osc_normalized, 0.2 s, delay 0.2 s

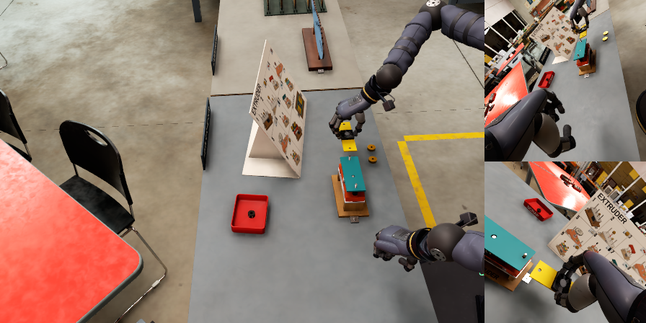R 508 -145 963, 0 0 -100, 97 25 0, 35, tips 15 21 124, 24 71 126, 6 71 125, -10 41 58, -21 40 52. L 360 324 1000, 0 0 -100, -76 65 0, 13, tips 17 -27 106, 17 -68 108, 7 -43 74, -10 -40 66, -21 -39 59. Base. Camera 488 973 1923, 23 -68 -70, -96 -25 -7

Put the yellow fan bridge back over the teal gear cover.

[-0.055, 0.264, 0.015, 0.000, 0.000, 0.000, 0.59, 0.000, 0.000, 0.000, 0.000, 0.000, 0.000, 0.000, 0.000, 0.000, 0.000, 0.000, 0.000, 0.000, 0.000, 0.000, 0.000, 0.000, 0.000, 0.000, 0.000, 0.000, 0.72, 0.000, 0.000, 0.000, 0.000, 0.000, 0.000, 0.000, 0.000, 0.000, 0.000, 0.000, 0.000, 0.000, 0.000, 0.000, 0.000, 0.000, 0.000]
